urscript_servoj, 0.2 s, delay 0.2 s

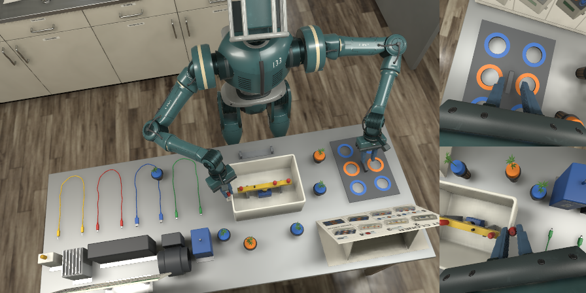R joints 45 48 -48 113 -124 85 24, 481 -203 181, 34 16 -93, 43 -90 0, 16. L joints 31 85 -59 112 -121 47 39, 408 419 97, 38 0 -92, 2 -100 1, 32. Torso joints 495. Base. Camera 980 -193 1617, -44 -1 -90, 15 99 -8
servoj([0.7789, 0.8463, -0.8343, 1.9773, -2.1582, 1.4826, 0.4270]) # right
rq_move(218) # right
servoj([0.5417, 1.4822, -1.0369, 1.9574, -2.1035, 0.8162, 0.6768]) # left
rq_move(180) # left
set_torso([0.495])
set_base([0.000, 0.000, 0.0000])

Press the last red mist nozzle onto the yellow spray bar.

servoj([0.8066, 0.6470, -0.9572, 2.0298, -2.2820, 1.5661, 0.5463]) # right
rq_move(254) # right
